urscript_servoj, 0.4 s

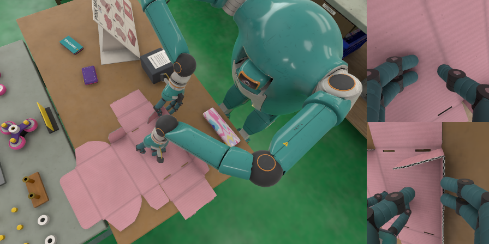R joints 119 56 -99 123 -106 66 95, 465 -80 898, 35 4 -94, -94 -5 -35, 31, tips 0 -25 144, 12 24 145, -12 23 145. L joints 101 36 -85 82 -106 64 49, 592 5 825, 30 -12 -95, 87 -38 32, 23, tips 0 21 145, 12 -20 147, -12 -20 147. Torso joints 431. Base. Camera 653 271 1678, -26 -32 -91, -84 54 5
servoj([2.0849, 0.9691, -1.7296, 2.1419, -1.8582, 1.1537, 1.6552]) # right
rq_move(192) # right
set_thumb([0.000, -0.025, 0.144]) # right
set_index([0.012, 0.024, 0.145]) # right
set_middle([-0.012, 0.023, 0.145]) # right
servoj([1.7705, 0.6329, -1.4758, 1.4301, -1.8487, 1.1196, 0.8574]) # left
rq_move(208) # left
set_thumb([0.000, 0.021, 0.145]) # left
set_index([0.012, -0.020, 0.147]) # left
set_middle([-0.012, -0.020, 0.147]) # left
set_torso([0.431])
set_base([0.000, 0.000, 0.0000])

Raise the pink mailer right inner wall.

servoj([2.0996, 1.1452, -1.7159, 2.1448, -1.7450, 1.0532, 1.2697]) # right
rq_move(190) # right
set_thumb([0.000, -0.026, 0.146]) # right
set_index([0.012, 0.025, 0.146]) # right
set_middle([-0.012, 0.024, 0.146]) # right
servoj([1.7680, 0.6353, -1.4782, 1.4288, -1.8457, 1.1211, 0.8608]) # left
rq_move(163) # left
set_index([0.012, -0.035, 0.151]) # left
set_middle([-0.012, -0.047, 0.152]) # left
set_torso([0.429])
